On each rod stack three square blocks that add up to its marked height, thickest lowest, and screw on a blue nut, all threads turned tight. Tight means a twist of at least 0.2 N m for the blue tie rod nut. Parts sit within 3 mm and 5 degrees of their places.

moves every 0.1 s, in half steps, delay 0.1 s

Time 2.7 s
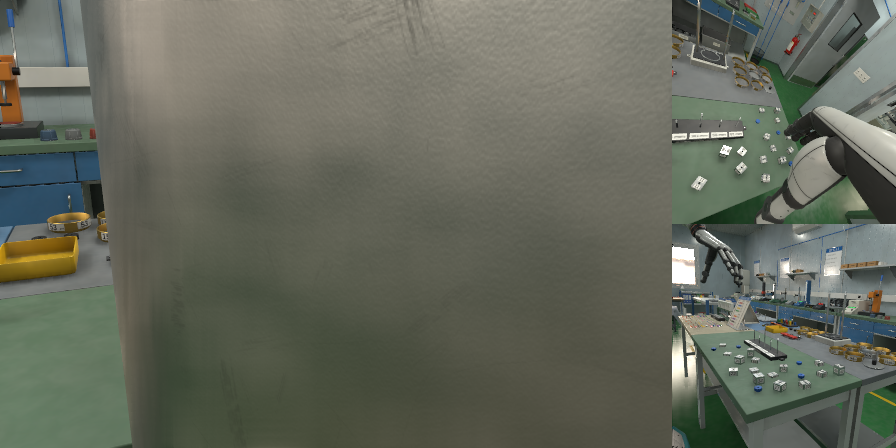C516 R532512440500600501534499594136t521485675i530648677m506649678r482650673l460647646e535447304

hold
B501498503
B505491512
B511483524
R506500500 B516475536
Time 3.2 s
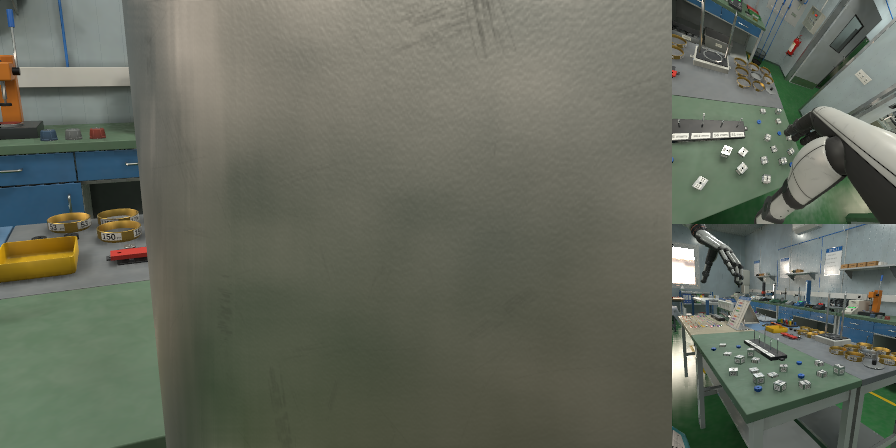C516 R531512441501600501530499595136t521484675i530648677m506649678r482650673l460647646e540447305

B520468546
B525461556
B529456564
B533452570
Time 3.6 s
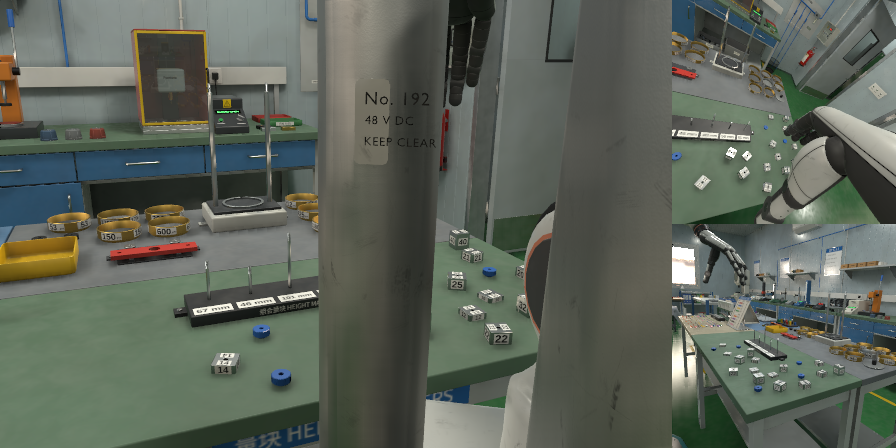C516 R530512445500600501514499599136t521484675i530648677m506649678r482650673l460647646e559447312

B535449574
B536448577
B535448577
B535448576
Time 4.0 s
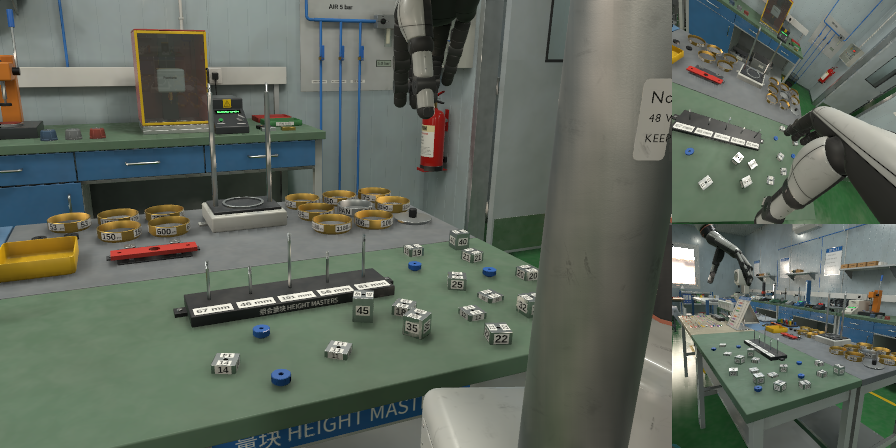C516 R526512449500600501494499600136t521484675i530648677m506649678r482650673l460647646e579447323

B533451571
B530456565
B526460559
B522465551
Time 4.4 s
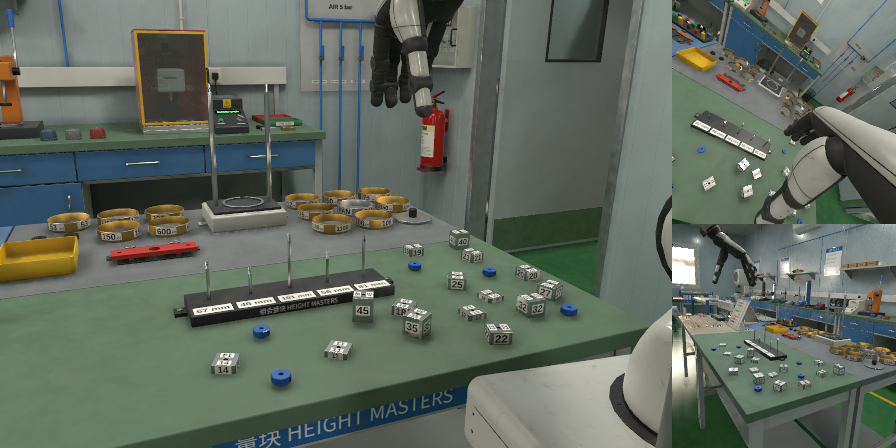C516 R522512453500600501473499596136t521484675i530648677m506649678r482650673l460647646e600447341

B517473539
B513480528
B507489516
hold
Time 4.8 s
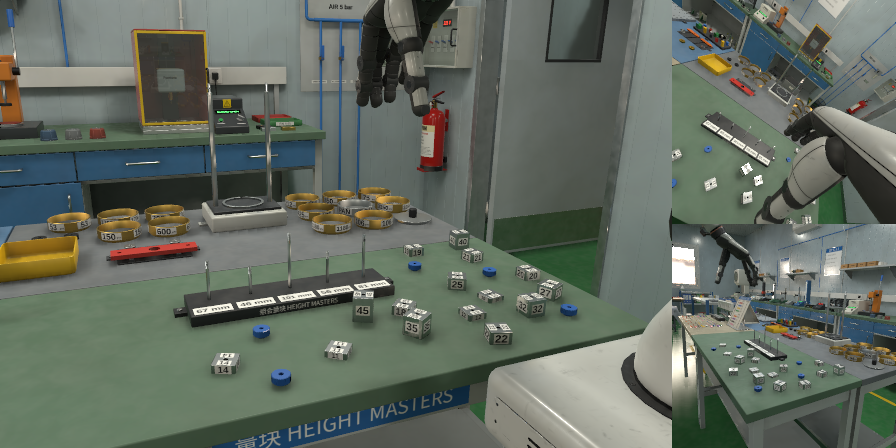C516 R519512455500600501463499593136t521484675i530648677m506649678r482650673l460647646e611447355

hold
hold
R502498500
hold
hold
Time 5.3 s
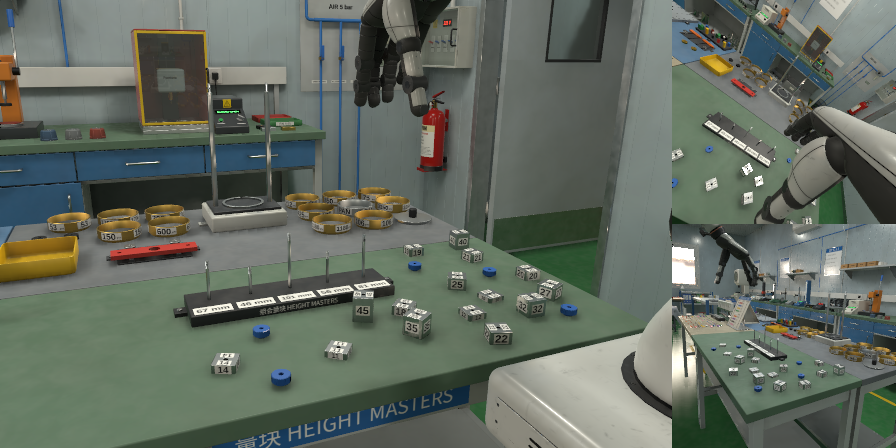C516 R519512455500600501463499593136t521484675i530648677m506649678r482650673l460647646e611447355

hold
R502500500
R502506500e500508500
R502516500e500518500
R502526500e500528500
R502536500e500536500
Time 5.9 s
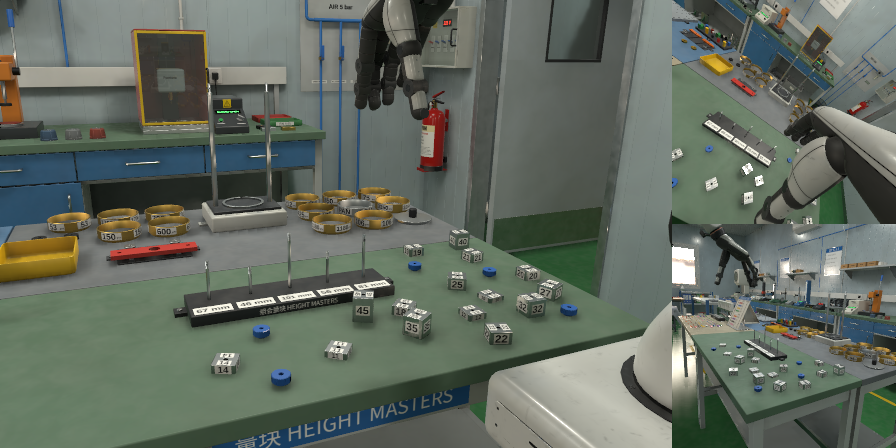C516 R519515455500600501463499593136t521484675i530648677m506649678r482650673l460647646e611450355

R500544500e500540500
R500552500e500542500
R502550500e500542500
R502542500e500542500
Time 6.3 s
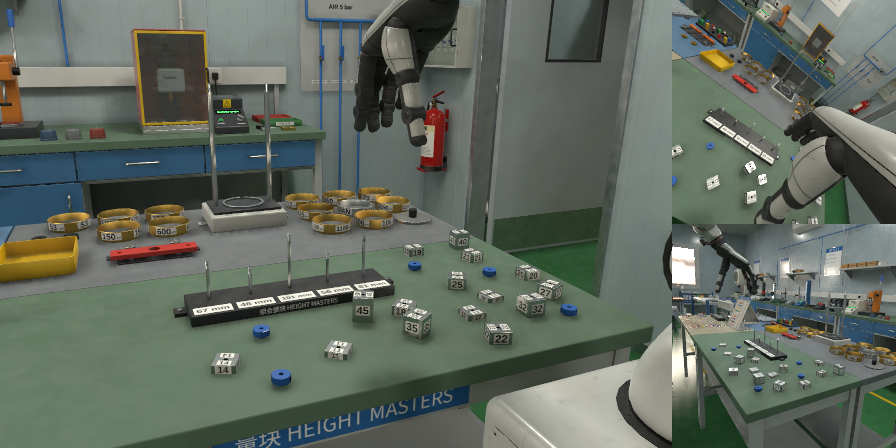C516 R519525455500600501463499593136t521484675i530648677m506649678r482650673l460647646e611459355

R502538500e500542500
R502540500e500542500
R502542500e500542500
R502540500e500542500
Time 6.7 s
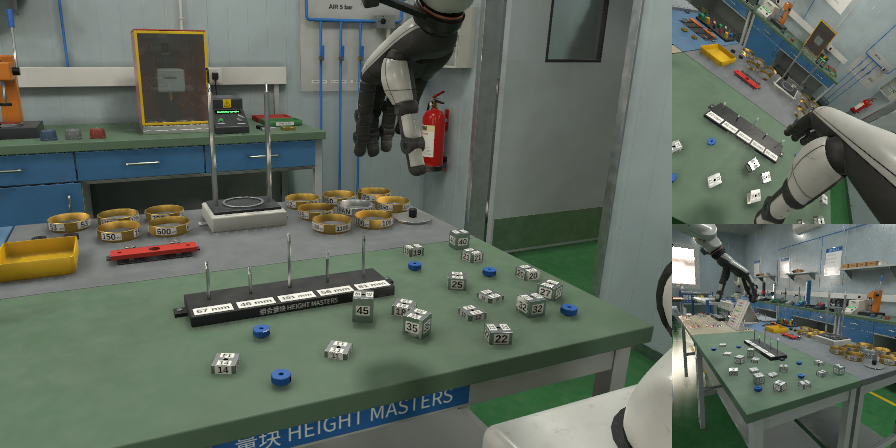C516 R519533455500600501463499593136t521484675i530648677m506649678r482650673l460647646e611466355

R500538500e500540500
R500538500e500540500
R502540500e500540500
R502540500e500542500
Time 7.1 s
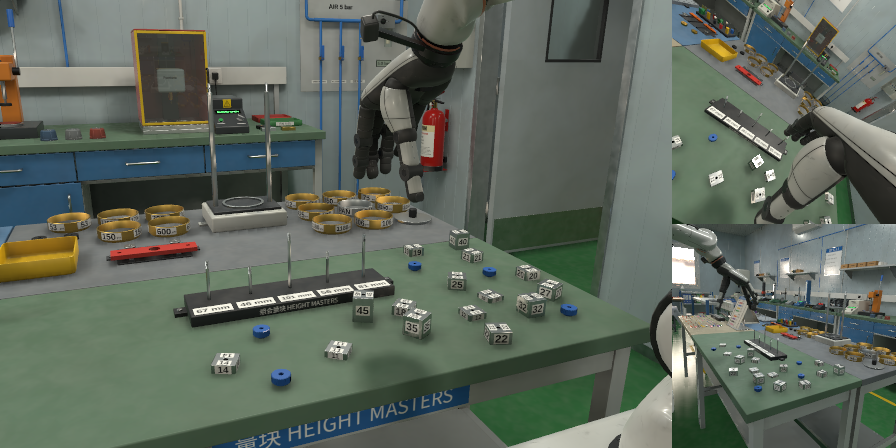C516 R519543455500600501463499593136t521484675i530648677m506649678r482650673l460647646e611477355

R502540500e500542500
R502540500e500542500
R502540500e500542500
R502540500e500542500
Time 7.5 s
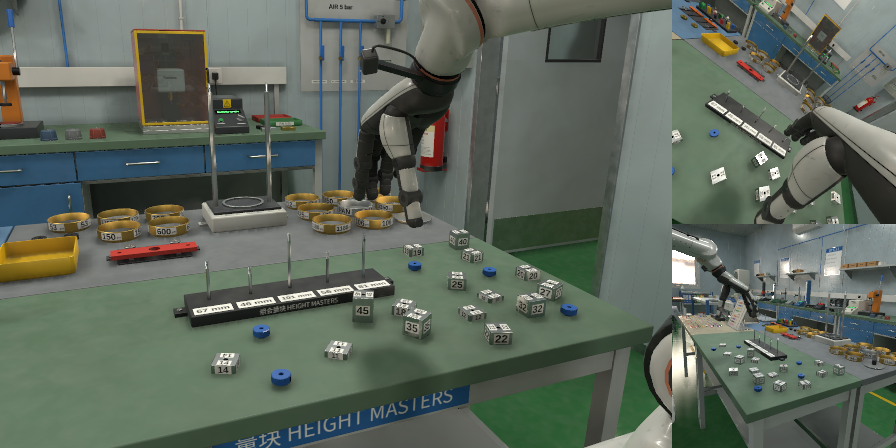C516 R519552455500600501463499593136t521484675i530648677m506649678r482650673l460647646e611487355

R500540500e500540500
R500542500e500540500
R502540500e500540500
R502536500e500540500
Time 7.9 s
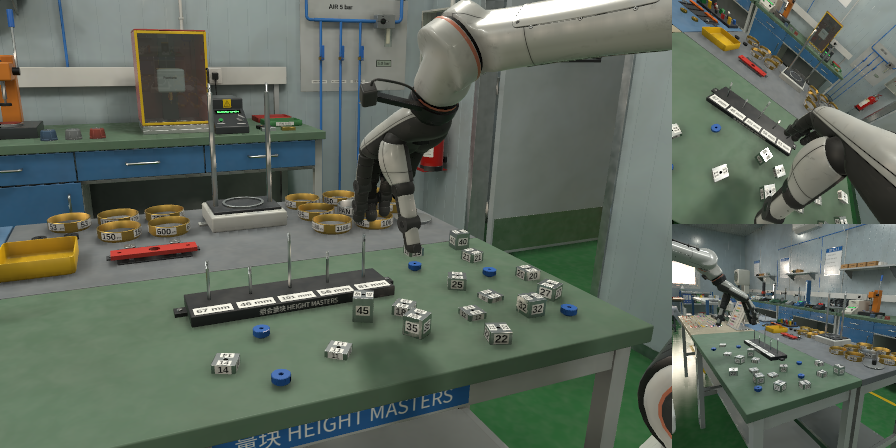C516 R519560455500600501463499593136t521484675i530648677m506649678r482650673l460647646e611493355

R502536500e500542500
R500530500e500542500
R502520500e500532500
R502508500e500516500
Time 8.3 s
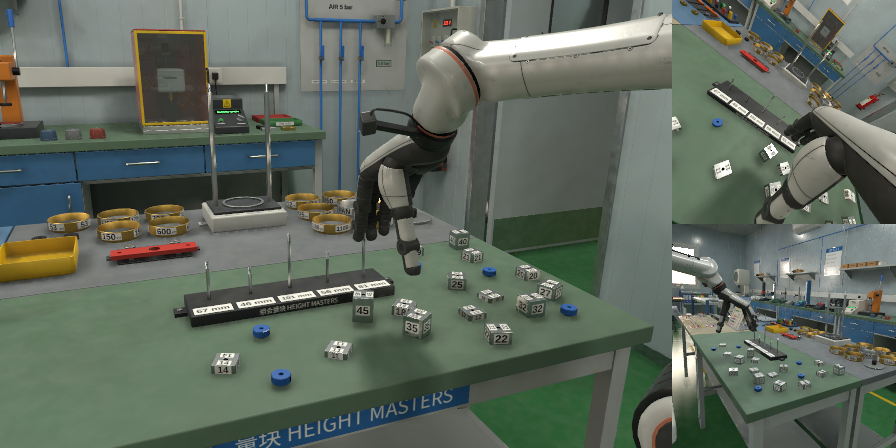C516 R519569455500600501463499593136t521484675i530648677m506649678r482650673l460647646e611504355

hold
hold
hold
hold
Ri501500500m501500500r500485502l500497502
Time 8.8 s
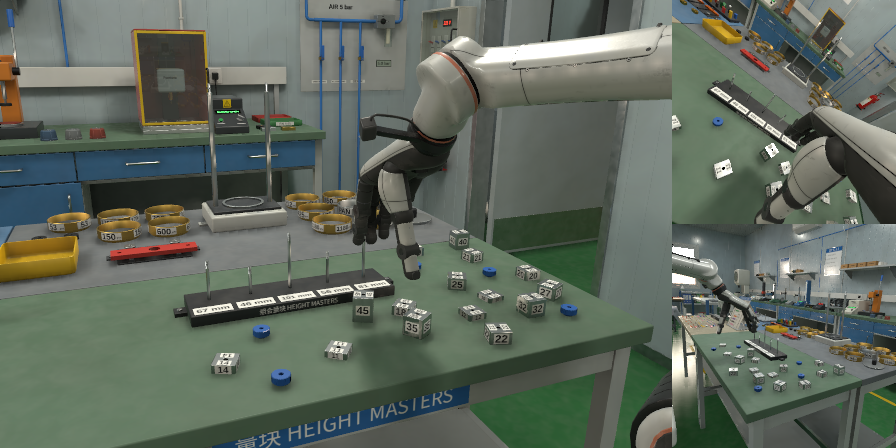C516 R519569455500600501463499593136t521484675i530648677m506649678r482650673l460647646e611504355

Ri503500500m502500500r501441491l502469509
Ri503500500m503500500r502417458l509424494
Rr503431425l510415454
Rr502470435l506447436
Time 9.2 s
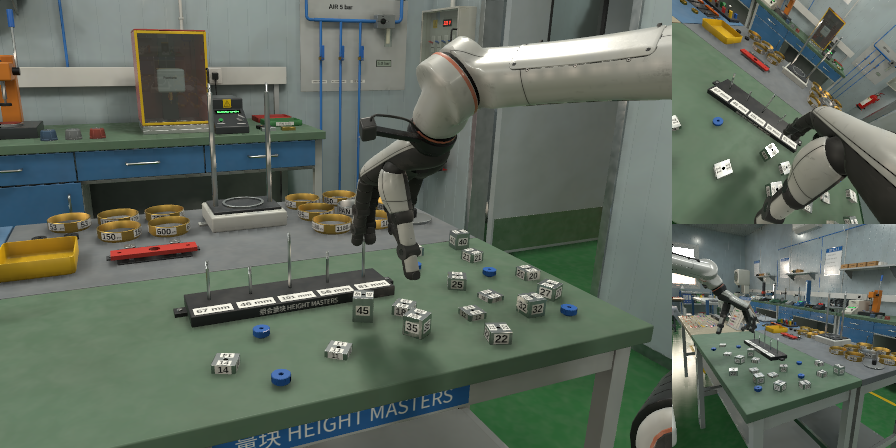C516 R519569455500600501463499593136t521484675i533648677m509649678r484562629l468568637e611504355

Rl501487453
Ri501500500r501500492l500501479
Ri501498501r501500498
R504500502t500506501i500491501m500494500l501501495
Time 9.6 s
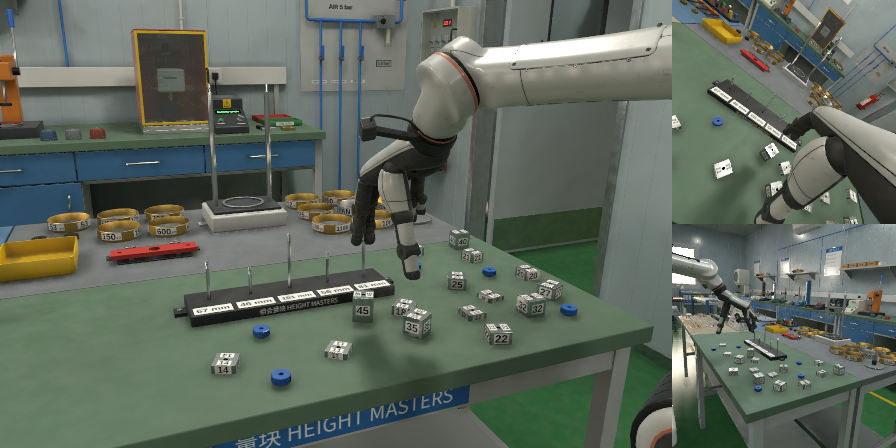C516 R519569455500600501463499593136t521484675i534648677m509649678r486557595l469555587e611504355

R510500507t500511502i500486501m500488500r500500499
R521500518t500512501i500488500m500488500
R532500528t500512500i500490499m500488500
R545500537500502498500t500510500i500489500m500488500
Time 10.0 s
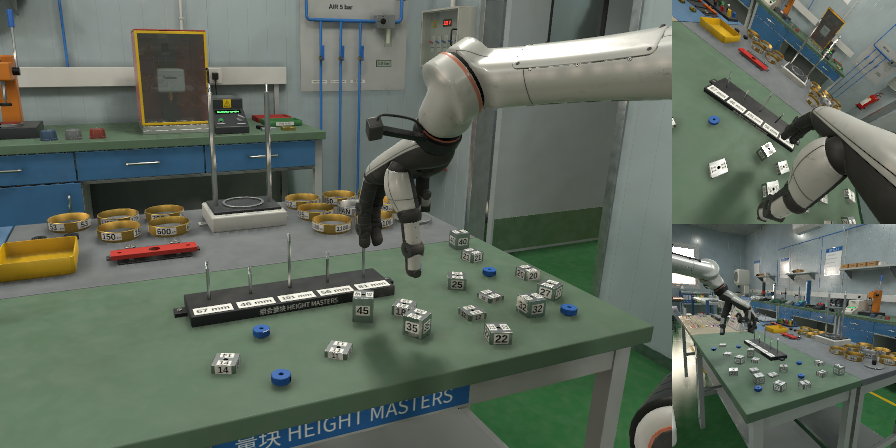C516 R522569457500600501463499593117t522497677i534633678m509637678r486557594l470556585e610504354

R557498548t500511500i500488500m500488500
R562498555502502498500t500512500i500487500m500488500
R566500557t500510500i500488500m500488500
R568500557502500496500t500510500i500488500m500488500
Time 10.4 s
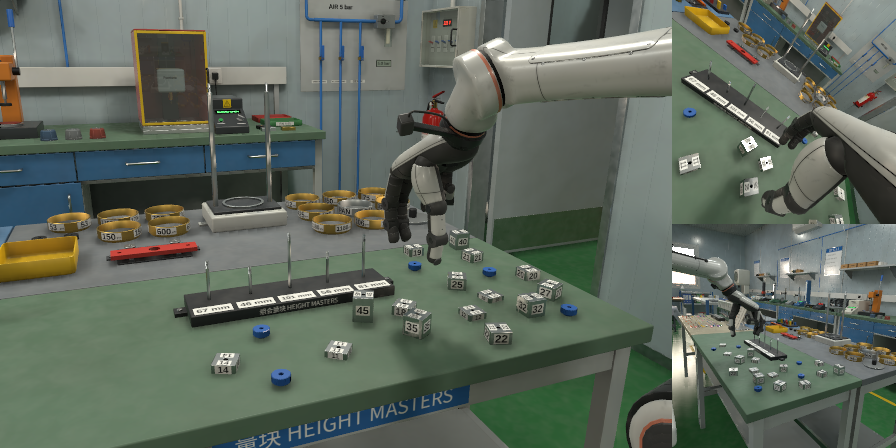C516 R534569468501600501463500593087t522511677i533617678m509621678r486557594l470556585e607504352

R568500557502502496500t500510500i500488500m500488500
R566500557502502496500t500510500i500495500m500488500
R566500557502502496500t500510500i500495500m500495500
R566500557502502496500t500509500i500497500m500495500
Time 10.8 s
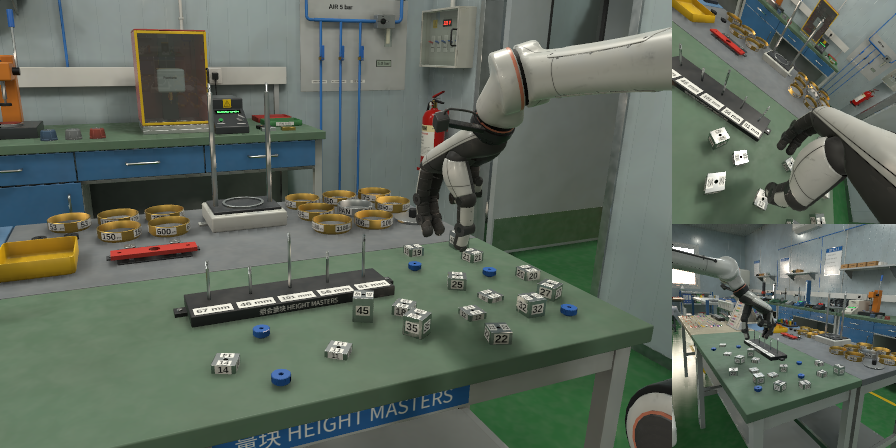C516 R551569482503600501464500593059t522525677i533605678m509605678r486557594l470556585e599503355

R566500557t500503499i500495499m500497499r500500499
R566500555502502496500t501515497i499490498m500489497r500500496l501500497
R566500555t500502500i500499500m500499500r499500500l501500500
R566500557502502496500t500512498i500496499m500496499r500500498l500500499
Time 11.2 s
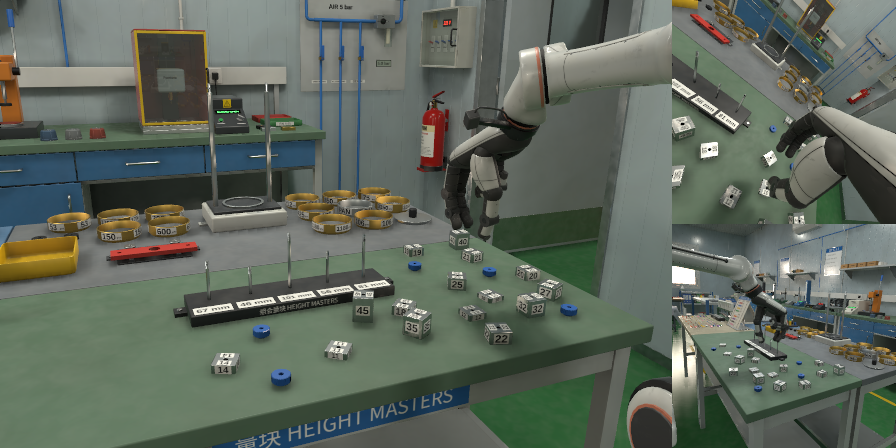C516 R565569494505600502465500594039t522536675i533597677m509598676r486557592l470556583e595501363

R564500557502502496500t499494501i501505501m500505501r500500502l500500502
R564500555m500503501
R564500555502502496500
R564508555
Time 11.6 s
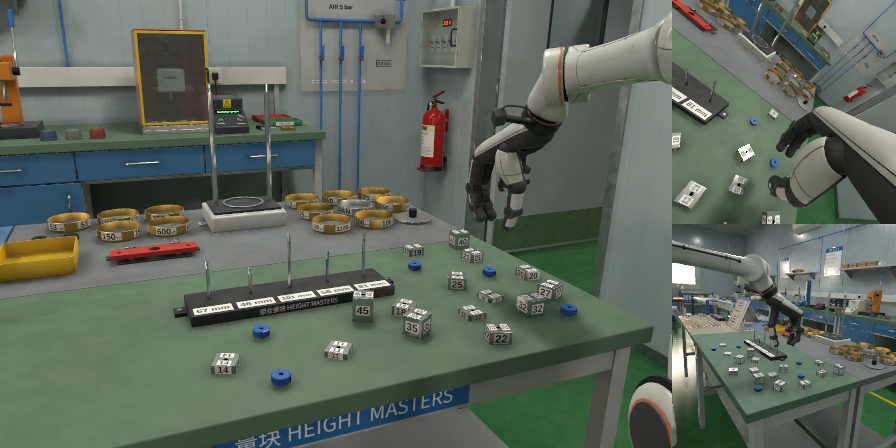C516 R580570507507600502466501594049t521531676i534601678m509602678r486557594l470556585e594501373

R562518555504502496500i500501500
R562532553
R557544546
R545558537502502498500
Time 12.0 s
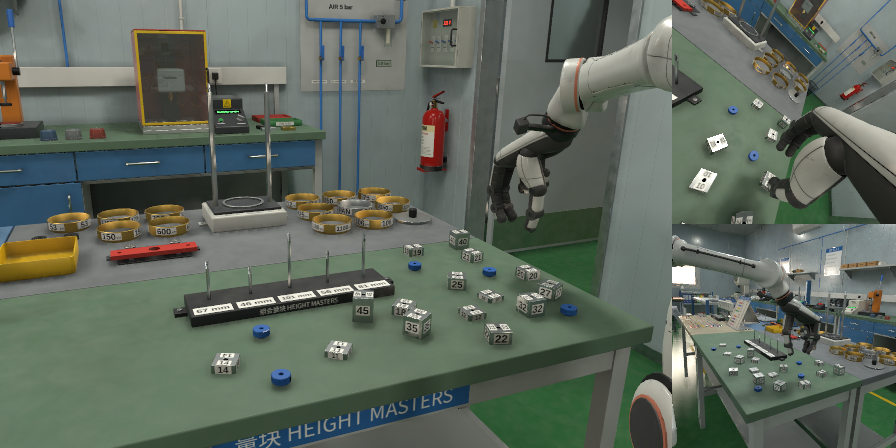C516 R593576518508600502466501594050t521531676i534602678m509602678r486557594l470556585e595502385

R536568531502502496500
R525568520
R515560511
R506544502
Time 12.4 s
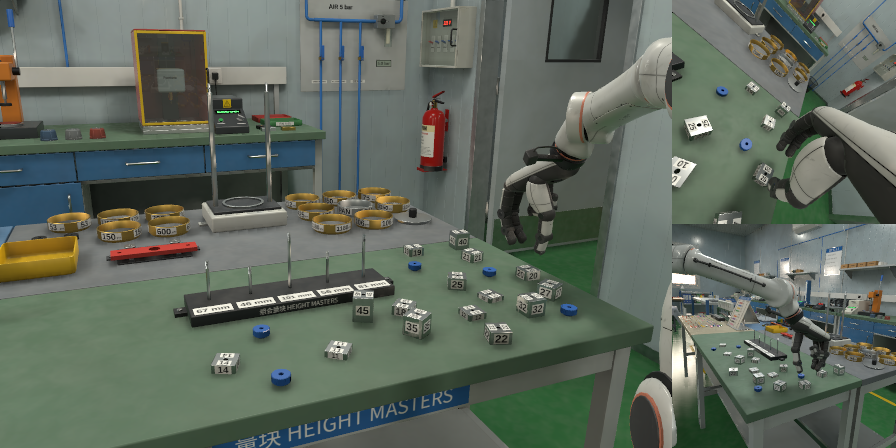C516 R599591523510600502467501594050t521531676i534602678m509602678r486557594l470556585e596504393

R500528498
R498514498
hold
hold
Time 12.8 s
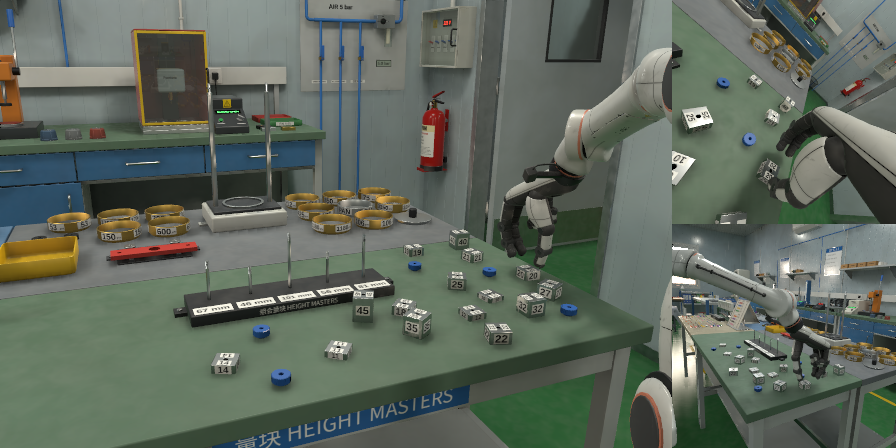C516 R599595524510599503467500594050t521531676i534602678m509602678r486557594l470556585e596504393

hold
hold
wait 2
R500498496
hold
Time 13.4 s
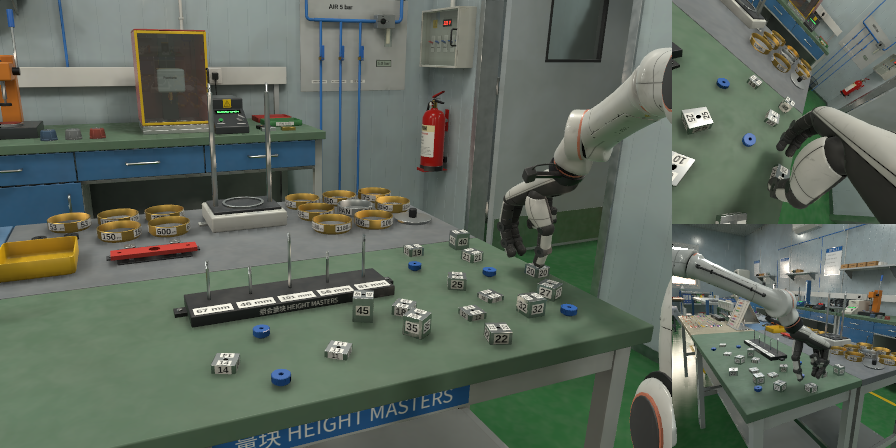C516 R599595523510599503467500594050t521531676i534602678m509602678r486557594l470556585e596504393

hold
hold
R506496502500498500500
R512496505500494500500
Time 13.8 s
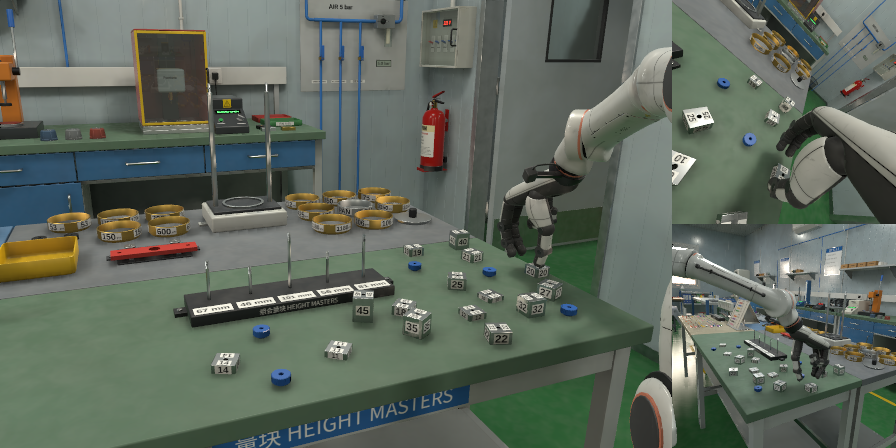C516 R599594523510599503467500594050t521531676i534602678m509602678r486557594l470556585e596504393

R519496509500492500500
R525494512500490500500
R523494510500492500500
R516496505502494500500
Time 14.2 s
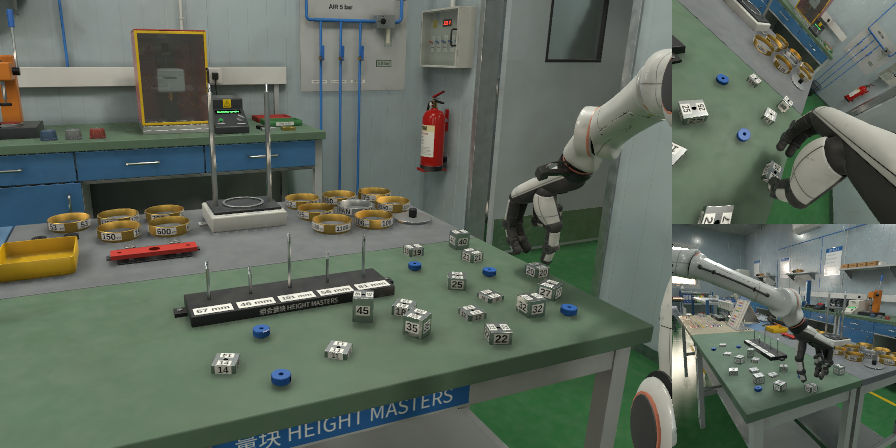C516 R604594526510599504460501592050t521531676i534602678m509602678r486557594l470556585e598505397

R508498503
hold
hold
R500498498
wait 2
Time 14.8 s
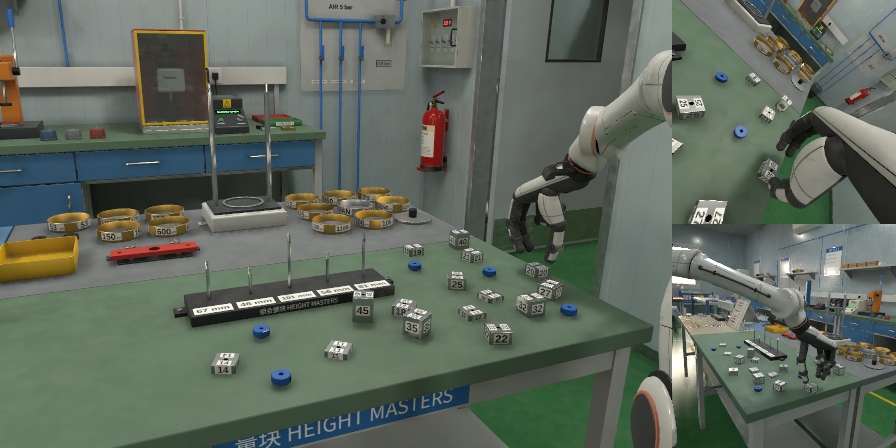C516 R605594526510599505459500591050t521531676i534602678m509602678r486557594l470556585e599505397

hold
R500498498
R502498496
R502502494
R502506494
R502514494
R502522494
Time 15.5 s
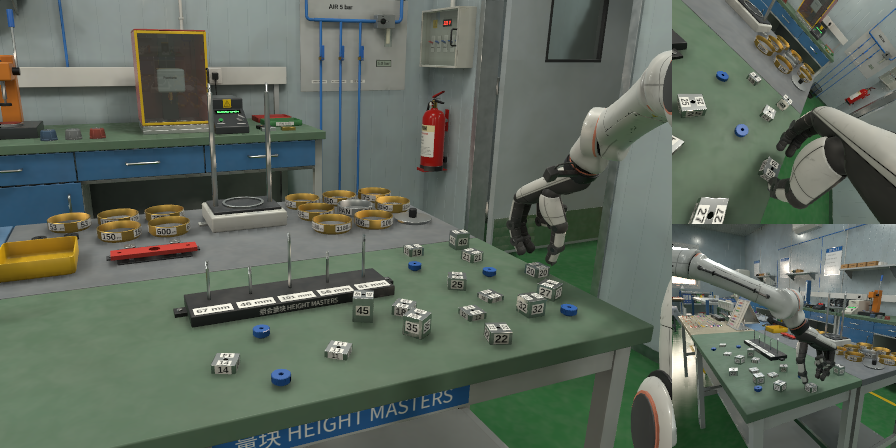C516 R606594526510599505459500591050t521531676i534602678m509602678r486557594l470556585e599505397

R502528496
R502526498t500502500i500498500m500497500
R500518498t500508500i500492500m500492500
R500510498t500511500i500489500m500488500
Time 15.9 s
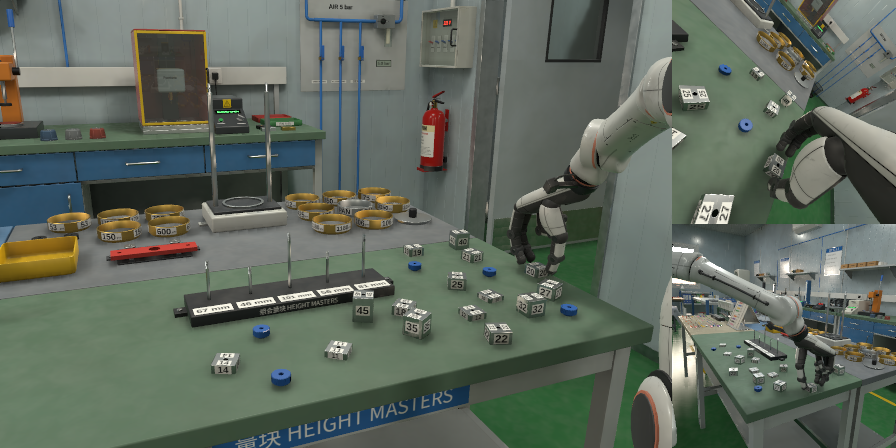C516 R606600525510599504459500591048t521532676i534601678m509600678r486557594l470556585e599505398

R500504498t500510500i500490500m500495500
R500500498t500502500i500495500m500495500
Rt501504499m500497499r500500499l500500499
Rt502519494i498491497m500489496r500501496l501500497
